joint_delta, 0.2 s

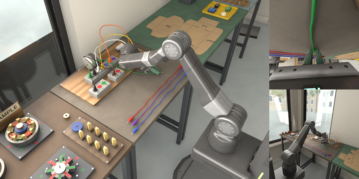R joints -2 52 66 -27 98 -33, 560 -140 837, -54 -46 -70, 65 -76 1, 11. Torso joints 305. Base. Camera -49 845 1839, 44 -55 -71, -80 -60 -3

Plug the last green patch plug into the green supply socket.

R500486493511506501489
